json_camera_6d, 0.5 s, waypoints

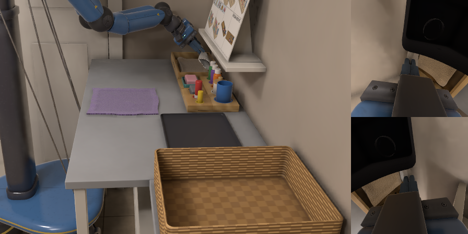R 112 -292 1855, 72 60 36, 69 -68 -24, 4. L 100 -343 1968, 72 60 36, -69 68 24, 4. Base. Camera 624, 4 -91 -42
{"right": {"position": [0.112, -0.292, 1.855], "rotation": [-0.096, -0.420, 0.903, 0.690, -0.681, -0.243], "gripper": 0.004}, "left": {"position": [0.100, -0.343, 1.968], "rotation": [0.100, 0.423, -0.901, -0.691, 0.681, 0.242], "gripper": 0.004}, "base": [0.000, 0.000, 0.000]}

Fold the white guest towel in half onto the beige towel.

{"right": {"position": [0.083, -0.266, 1.864], "rotation": [-0.097, -0.424, 0.900, 0.791, -0.582, -0.189], "gripper": 0.000}, "left": {"position": [0.070, -0.319, 1.976], "rotation": [0.100, 0.421, -0.901, -0.791, 0.583, 0.185], "gripper": 0.000}, "base": [0.000, 0.000, 0.000]}
